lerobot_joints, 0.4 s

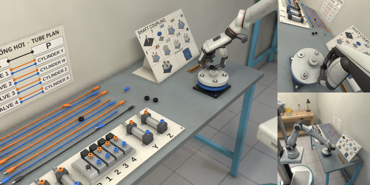R joints 8 21 109 37 52 -114, 616 52 79, 0 0 -100, 56 83 0, 10, tips 26 43 155, 26 86 156, 9 63 99, -14 59 88, -31 59 79. Torso joints 516. Base. Camera -411 1036 880, 73 -39 -56, -50 -87 -4
{"j1.pos": 8.3, "j2.pos": 20.8, "j3.pos": 108.9, "j4.pos": 37.1, "j5.pos": 52.2, "j6.pos": -113.9, "grip.pos": 8, "thumb_x.pos": 26.0, "thumb_y.pos": 42.8, "thumb_z.pos": 154.6, "index_x.pos": 25.6, "index_y.pos": 86.1, "index_z.pos": 156.4, "middle_x.pos": 8.8, "middle_y.pos": 63.0, "middle_z.pos": 99.1, "ring_x.pos": -13.6, "ring_y.pos": 58.9, "ring_z.pos": 87.9, "little_x.pos": -30.8, "little_y.pos": 58.5, "little_z.pos": 79.2, "t1.pos": 515.6, "forward.pos": 0.0, "left.pos": 0.0, "turn_left.pos": 0.0}

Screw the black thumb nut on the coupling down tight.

{"j1.pos": 8.3, "j2.pos": 20.8, "j3.pos": 109.0, "j4.pos": 37.2, "j5.pos": 52.1, "j6.pos": -113.9, "grip.pos": 10, "thumb_x.pos": 14.1, "thumb_y.pos": 42.5, "thumb_z.pos": 154.4, "index_x.pos": 36.9, "index_y.pos": 86.8, "index_z.pos": 156.2, "middle_x.pos": 8.8, "middle_y.pos": 63.0, "middle_z.pos": 98.8, "ring_x.pos": -13.7, "ring_y.pos": 58.9, "ring_z.pos": 87.4, "little_x.pos": -30.0, "little_y.pos": 58.6, "little_z.pos": 78.4, "t1.pos": 515.6, "forward.pos": 0.1, "left.pos": 0.1, "turn_left.pos": 0.0}
